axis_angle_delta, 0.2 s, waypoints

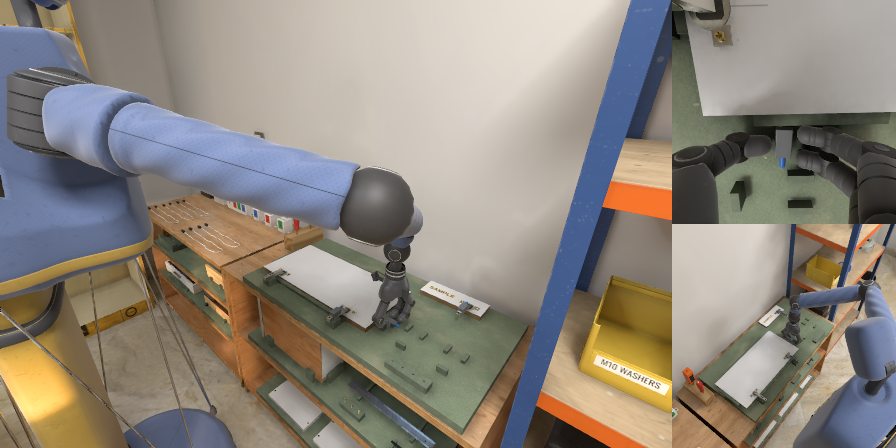R 745 -406 33, 0 0 -100, 99 13 0, 28, tips 0 -26 158, 15 24 160, -15 25 160. Base. Camera 133 -1008 751, 51 76 -40, 83 -56 -1

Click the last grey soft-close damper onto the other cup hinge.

position: 0.0 0.0 0.0; rotation: -0.16 -0.97 0.17 0.2; gripper: 2.6; thumb: 0.0 0.0 0.0; index: 0.0 -0.1 0.0; middle: 0.0 -0.2 -0.1
base: 0.0 0.0 0.0
